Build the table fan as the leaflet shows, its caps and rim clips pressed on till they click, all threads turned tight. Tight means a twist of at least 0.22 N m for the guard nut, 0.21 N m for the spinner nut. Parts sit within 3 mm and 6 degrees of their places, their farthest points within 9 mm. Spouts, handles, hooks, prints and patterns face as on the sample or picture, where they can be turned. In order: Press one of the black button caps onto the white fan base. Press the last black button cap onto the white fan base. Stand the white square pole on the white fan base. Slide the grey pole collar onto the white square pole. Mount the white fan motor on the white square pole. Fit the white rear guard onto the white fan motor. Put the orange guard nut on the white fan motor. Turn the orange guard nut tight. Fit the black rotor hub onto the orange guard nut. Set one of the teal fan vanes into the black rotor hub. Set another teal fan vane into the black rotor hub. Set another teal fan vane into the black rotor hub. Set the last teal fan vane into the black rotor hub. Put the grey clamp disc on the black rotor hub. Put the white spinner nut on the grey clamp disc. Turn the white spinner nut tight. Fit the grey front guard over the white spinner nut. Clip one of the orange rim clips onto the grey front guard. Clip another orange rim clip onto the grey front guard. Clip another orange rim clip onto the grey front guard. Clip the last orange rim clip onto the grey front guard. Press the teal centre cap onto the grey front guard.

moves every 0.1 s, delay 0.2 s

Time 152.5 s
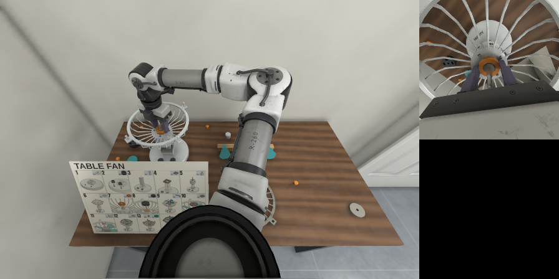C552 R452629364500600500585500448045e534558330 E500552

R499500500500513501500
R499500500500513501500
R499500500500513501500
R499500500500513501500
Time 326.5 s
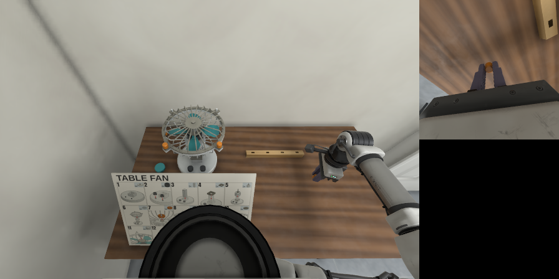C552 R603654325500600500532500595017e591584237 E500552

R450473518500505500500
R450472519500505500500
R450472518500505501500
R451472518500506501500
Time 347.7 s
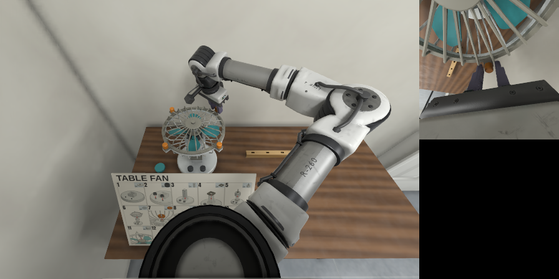C552 R509615379520596522428499569026e566555307 E500552

R498493498488500512500
R500497501486500512500
R501498503487500511500
R501500502492500507500
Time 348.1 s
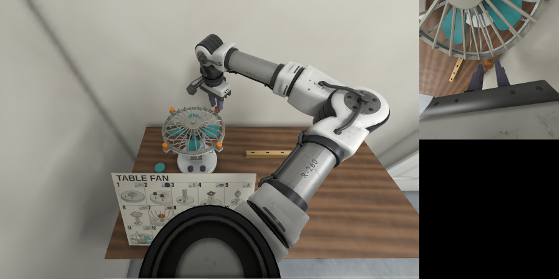C552 R509611378507599509428499569026e566558308 E500552

hold
hold
R500500500501500500474
hold
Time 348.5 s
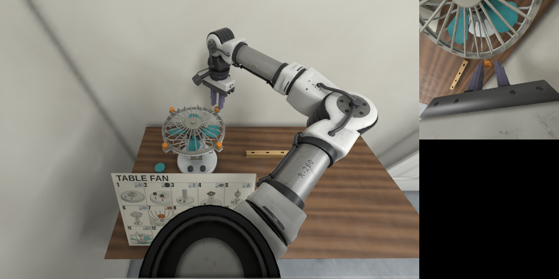C552 R509611379499600499428500569026e566560309 E500552

R500500500500500500500
hold
hold
hold
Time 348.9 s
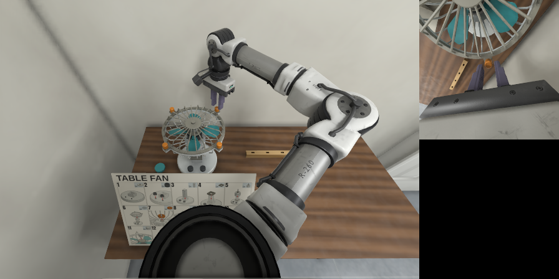C552 R509611379499600499428500569010e566560309 E500552

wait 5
R501500500
hold
hold
hold
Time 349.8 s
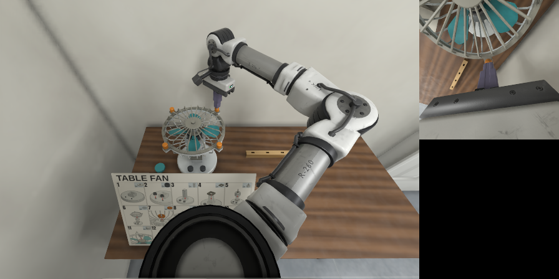C552 R509611379499600499428500569000e566560309 E500552

R500501500
R499503500
R499504501499500501500
R500504501498500501500
R502505502498500502500
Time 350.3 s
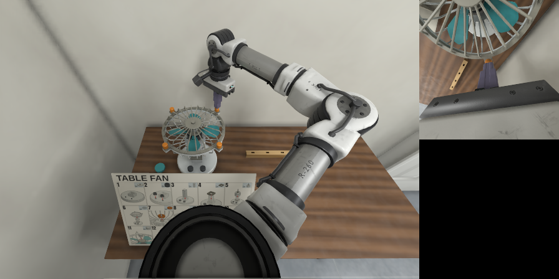C552 R509612379499600499428500569000e566560309 E500552

R502506502498500502500
R502507502497500503500
R501507502497500503500
R501508501497500503500
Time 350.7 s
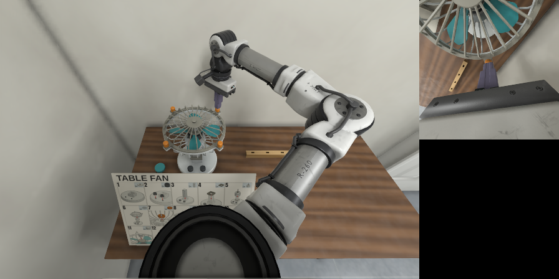C552 R510613380495600496428500569000e566562310 E500552

R500509500497500502500
R499511499497500502500
R499512498497500502500
R498513498497500503500
